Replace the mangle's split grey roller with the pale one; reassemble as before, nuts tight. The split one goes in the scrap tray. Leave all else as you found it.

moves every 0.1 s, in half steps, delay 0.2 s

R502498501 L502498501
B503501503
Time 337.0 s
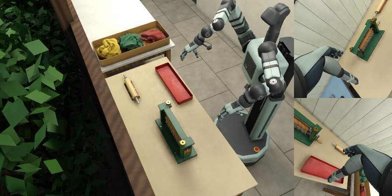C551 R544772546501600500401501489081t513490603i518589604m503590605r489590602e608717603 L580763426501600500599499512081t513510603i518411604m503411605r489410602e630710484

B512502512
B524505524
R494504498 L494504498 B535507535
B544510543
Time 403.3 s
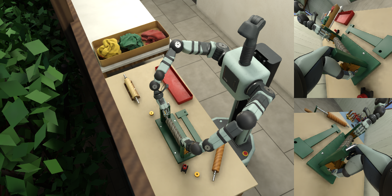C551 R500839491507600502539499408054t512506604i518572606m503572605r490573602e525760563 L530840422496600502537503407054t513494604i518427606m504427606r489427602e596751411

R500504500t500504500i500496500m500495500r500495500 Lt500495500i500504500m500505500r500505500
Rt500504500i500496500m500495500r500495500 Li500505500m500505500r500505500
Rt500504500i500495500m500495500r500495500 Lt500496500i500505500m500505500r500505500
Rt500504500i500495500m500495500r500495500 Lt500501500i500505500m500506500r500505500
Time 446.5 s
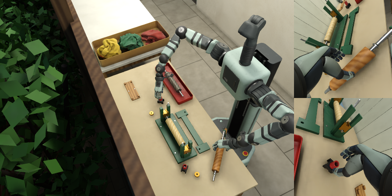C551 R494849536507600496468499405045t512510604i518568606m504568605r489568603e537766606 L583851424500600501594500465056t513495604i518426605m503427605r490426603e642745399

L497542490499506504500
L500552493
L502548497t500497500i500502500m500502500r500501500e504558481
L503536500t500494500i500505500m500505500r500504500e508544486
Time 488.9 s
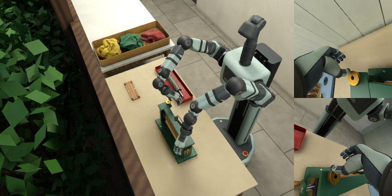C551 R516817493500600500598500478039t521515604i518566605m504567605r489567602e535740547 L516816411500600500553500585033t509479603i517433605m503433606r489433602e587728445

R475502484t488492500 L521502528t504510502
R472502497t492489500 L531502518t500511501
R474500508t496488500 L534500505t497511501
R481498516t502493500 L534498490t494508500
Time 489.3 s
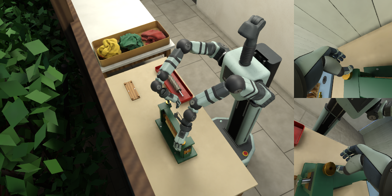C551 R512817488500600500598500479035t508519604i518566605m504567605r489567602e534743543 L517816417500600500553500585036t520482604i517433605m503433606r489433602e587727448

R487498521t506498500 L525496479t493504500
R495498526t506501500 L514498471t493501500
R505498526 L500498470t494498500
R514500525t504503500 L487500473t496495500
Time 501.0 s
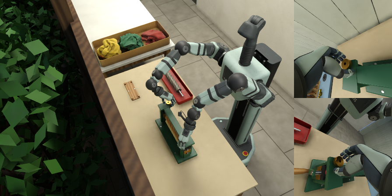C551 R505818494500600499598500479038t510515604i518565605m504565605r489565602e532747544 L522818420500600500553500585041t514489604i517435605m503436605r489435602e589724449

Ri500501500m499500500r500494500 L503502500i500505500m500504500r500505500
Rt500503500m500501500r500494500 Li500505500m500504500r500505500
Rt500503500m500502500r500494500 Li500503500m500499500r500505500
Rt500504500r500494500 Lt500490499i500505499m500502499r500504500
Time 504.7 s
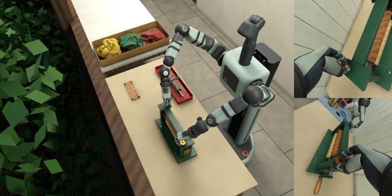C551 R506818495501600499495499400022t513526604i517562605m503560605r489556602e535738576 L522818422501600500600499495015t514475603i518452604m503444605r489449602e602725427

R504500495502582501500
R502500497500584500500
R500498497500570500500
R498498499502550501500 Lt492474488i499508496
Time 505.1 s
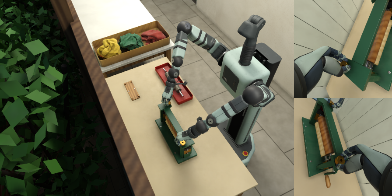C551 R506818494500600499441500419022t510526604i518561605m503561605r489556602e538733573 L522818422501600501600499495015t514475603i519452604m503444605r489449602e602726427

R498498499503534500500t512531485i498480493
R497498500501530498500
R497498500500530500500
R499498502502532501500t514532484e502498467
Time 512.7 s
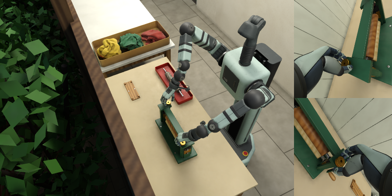C551 R507818493501600499418500443042t513512604i518567605m504567605r489567602e541729564 L523818420501600501597499477026t519478604i518440606m502440606r489446602e603727424

R504450505 L506450499
R505426524500492500500 L520424490499508502500
R507418545500484500500 L539416477499516502500t499501500
R508430563500478500500 L554428467500524500500
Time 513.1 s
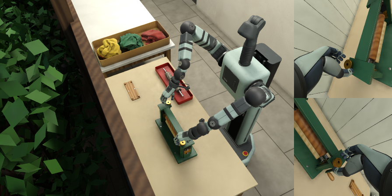C551 R506815493501600499418500443042t513512604i518567605m504567605r489567602e543727565 L523815420501600501599499484041t515487604i518433605m503433605r489434602e605724426

R508446570500474500500 L557446463498526499500t499500500
R505464561500476500500e517516582 L550462465500524500500
R503474547500480500500e512518561 L540472472500520500500
R502480534500486500500e509514539 L530482480500514500500
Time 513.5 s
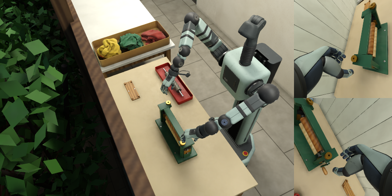C551 R508799505501600499427500432042t513512604i518567605m504567605r489567602e550724583 L533798413500600500595500470043t513488604i518433606m503433605r489433602e617720424

R503486522502492501500 L519486487500508500500
R503492512 L511492495
hold
L502500501
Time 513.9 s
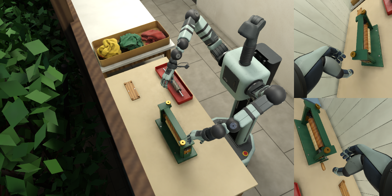C551 R508794512500600499435500424042t513512604i518567605m504567605r489567602e552727594 L539794409500600500591500459042t513488604i518433606m503433605r489433602e623720422

hold
hold
hold
hold
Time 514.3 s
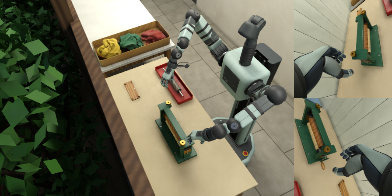C551 R508794513500600500435500424042t513512604i518567605m504567605r489567602e552727594 L539794409500600500591500459042t513488604i518433606m503433605r489433602e623720422

hold
hold
R502500501
hold
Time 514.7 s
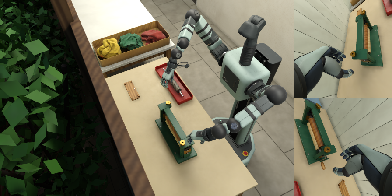C551 R508794513500600500435500424042t513512604i518567605m504567605r489567602e552727594 L539794409500600500591500459042t513488604i518433606m503433605r489433602e623720422

hold
hold
hold
hold
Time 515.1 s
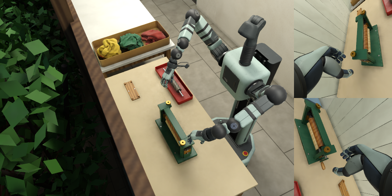C551 R508794513500600500435500424042t513512604i518567605m504567605r489567602e552727594 L539794409500600500591500459042t513488604i518433606m503433605r489433602e623720422

done
